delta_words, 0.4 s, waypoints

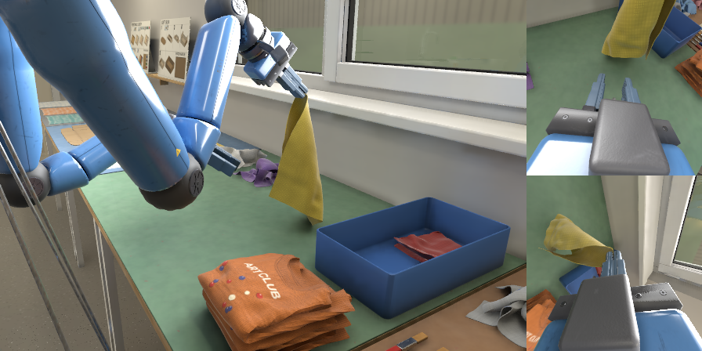R 74 108 884, 63 66 40, 56 -75 36, 2. L -75 299 961, 85 50 -17, -20 0 -98, 33. Base. Camera 1209, 0 32 95, 100 0 0

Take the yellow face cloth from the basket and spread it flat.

R left 19 down 15 near 16 tipright 1 close 1 L left 8 down 15 near 1 tipaway 1 B500500500
